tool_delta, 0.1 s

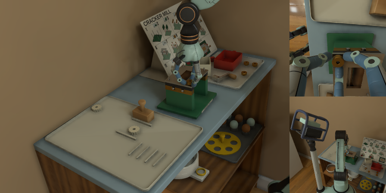R 112 574 1035, -1 100 -2, -46 1 89, 26, tips 0 -22 147, 18 10 146, -16 13 146. Base. Camera 713, -5 52 86, 100 9 0

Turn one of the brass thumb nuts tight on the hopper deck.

R500500500500500500503t500500500i501501500m497499500 B500500500
